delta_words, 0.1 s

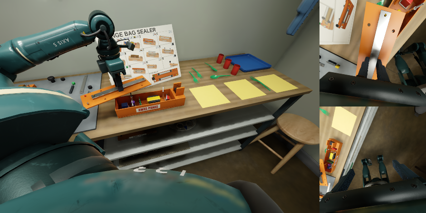R 270 50 198, 0 100 0, 82 0 -57, 110. L -164 293 397, -1 100 -1, 56 0 -83, 22. Base. Head 34 46. Camera 434, 0 72 70, 100 0 0

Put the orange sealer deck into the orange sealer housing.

R right 0 tipaway 0 L right 55 away 10 cw 9 close 22 B500500500
